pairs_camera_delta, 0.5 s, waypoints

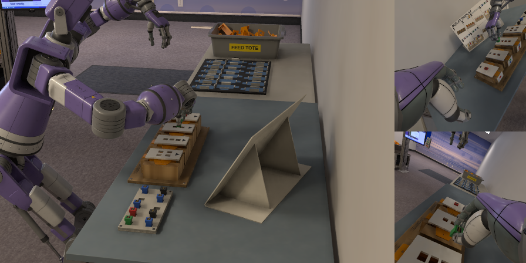R -63 -42 1899, -12 75 65, 20 -62 76, 13, tips 15 32 124, 23 59 126, 6 60 125, -10 43 56. L -163 -368 2212, 0 92 39, -81 -23 54, 48, tips 15 -15 125, 24 -78 125, 6 -79 125, -10 -40 67. Base. Camera 843, 0 -92 -39

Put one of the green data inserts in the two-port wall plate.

R: position x=+10 y=-7 z=+75 rotation rx=+1.8 ry=-0.6 rz=+1.1 grip=-13 thumb thumb_x=+2 thumb_y=+11 thumb_z=-3 index index_x=-1 index_y=-7 index_z=-2 middle middle_x=+0 middle_y=-4 middle_z=-1 ring ring_x=+0 ring_y=+0 ring_z=+0 | L: position x=+0 y=+0 z=+0 rotation rx=-0.1 ry=+0.0 rz=+0.0 grip=+1 thumb thumb_x=+0 thumb_y=+0 thumb_z=+0 index index_x=+0 index_y=+0 index_z=+0 ring ring_x=+0 ring_y=+0 ring_z=+0
